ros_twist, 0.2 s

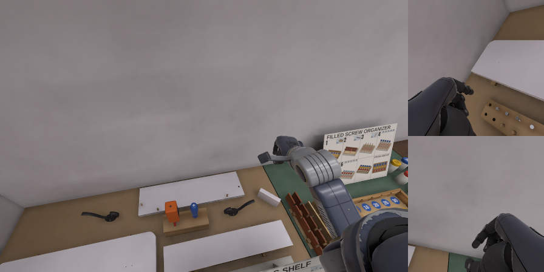R 434 -341 1219, 25 -8 -97, 91 -33 26, 9, tips 15 30 125, 15 64 125, 6 44 74, -10 40 66, -21 40 59. L 102 520 1002, 0 0 -100, -50 -87 0, 72, tips 15 12 123, 15 -105 124, 6 -44 74, -10 -40 66, -21 -39 60. Base. Camera 111 -17 1707, 69 -14 -71, -20 -98 0

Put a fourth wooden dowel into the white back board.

right_twist: {linear: {x: 0.000, y: 0.000, z: 0.000}, angular: {x: 0.00, y: 0.00, z: 0.00}}
right_gripper: {position: 0.009}
right_thumb: {thumb_x: 0.000, thumb_y: 0.000, thumb_z: 0.000}
right_index: {index_x: 0.000, index_y: 0.000, index_z: 0.000}
right_middle: {middle_x: 0.000, middle_y: 0.000, middle_z: 0.000}
right_ring: {ring_x: 0.000, ring_y: 0.000, ring_z: 0.000}
right_little: {little_x: 0.000, little_y: 0.000, little_z: 0.000}
left_twist: {linear: {x: 0.000, y: 0.000, z: -0.060}, angular: {x: 0.00, y: 0.00, z: 0.00}}
left_gripper: {position: 0.069}
left_thumb: {thumb_x: 0.000, thumb_y: -0.009, thumb_z: 0.005}
left_index: {index_x: 0.000, index_y: 0.031, index_z: 0.008}
left_middle: {middle_x: 0.000, middle_y: 0.000, middle_z: 0.000}
left_ring: {ring_x: 0.000, ring_y: 0.000, ring_z: 0.000}
left_little: {little_x: 0.000, little_y: 0.000, little_z: 0.000}
cmd_vel: {linear: {x: 0.000, y: 0.000}, angular: {z: 0.00}}
